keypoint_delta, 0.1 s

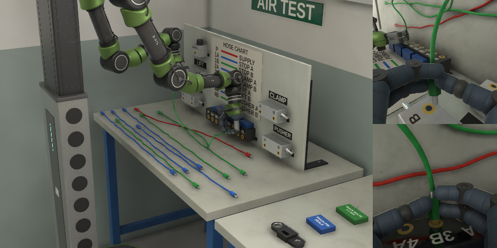R 167 888 2248, -24 96 14, -49 -25 84, 3, tips 0 -11 128, 12 8 130, -12 10 131. L -16 739 2536, 36 67 -65, -29 74 61, 0, tips 0 8 128, 12 1 126, -12 -13 132. Base. Camera 1776, 0 35 94, 100 1 0

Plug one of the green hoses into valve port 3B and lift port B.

R504500501498498505503500498t500513493i500485489m500483487 L501500500499500500499500500t500487492i500505496m500523482 B500500500
